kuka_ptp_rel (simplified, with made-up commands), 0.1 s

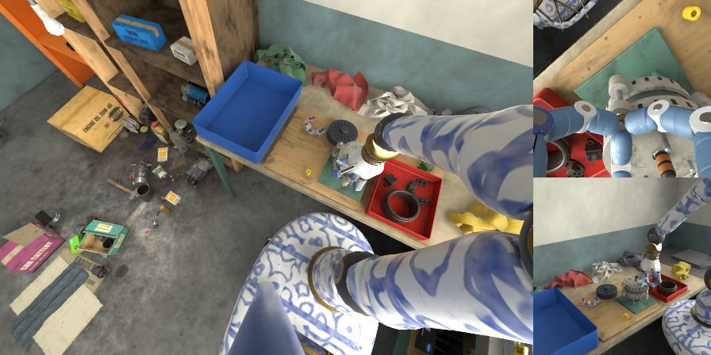R joints -8 -2 8 140 -3 35 -4, 348 72 141, 13 0 -99, 92 38 12, 8, tips 0 -12 132, 10 5 132, -11 5 133. Torso joints 510. Base. Camera -8 179 711, 35 19 -91, 48 -88 0

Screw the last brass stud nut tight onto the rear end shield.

PTP_REL {A1 0.41, A2 -0.04, A3 0.28, A4 0.05, A5 0.27, A6 -0.09, A7 11.56}
GRIP(0.0)
